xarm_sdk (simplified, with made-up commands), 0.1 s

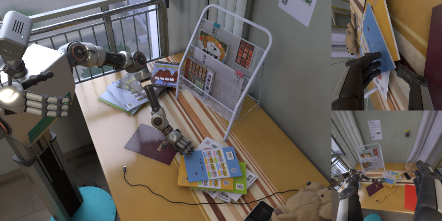R 420 -146 856, 50 80 -33, 85 -53 -3, 126, tips 0 -75 145, 23 74 147, 0 74 147, -23 74 147. L 589 361 35, 79 -17 -59, -58 11 -81, 26, tips 0 23 145, 23 -21 147, 0 -21 146, -23 -21 146. Base. Camera 1005 -575 1444, -34 60 -72, 89 45 -4
right.set_servo_cartesian([419.6, -145.6, 856.2, -174.9, -70.9, 53.0])
right.set_gripper_position(850)
right.move_thumb(0.0, -75.3, 145.1)
right.move_index(23.0, 73.6, 146.7)
right.move_middle(0.0, 73.6, 146.7)
right.move_ring(-23.0, 73.6, 146.7)
left.set_servo_cartesian([589.4, 360.8, 34.6, -126.0, -0.3, -101.6])
left.set_gripper_position(176)
left.move_thumb(0.0, 22.8, 144.8)
left.move_index(23.0, -20.9, 146.7)
left.move_middle(0.0, -21.1, 146.2)
left.move_ring(-23.0, -21.1, 146.2)
base.move(0.0, 0.0, 0.0)

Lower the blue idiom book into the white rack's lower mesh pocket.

right.set_servo_cartesian([419.4, -145.5, 856.2, -174.9, -70.9, 53.0])
left.set_servo_cartesian([599.1, 358.0, 35.5, -126.1, -0.2, -101.6])
left.set_gripper_position(179)
left.move_thumb(0.0, 22.3, 145.0)
left.move_index(23.0, -21.4, 146.2)
left.move_middle(0.0, -21.4, 146.2)
left.move_ring(-23.0, -21.4, 146.2)
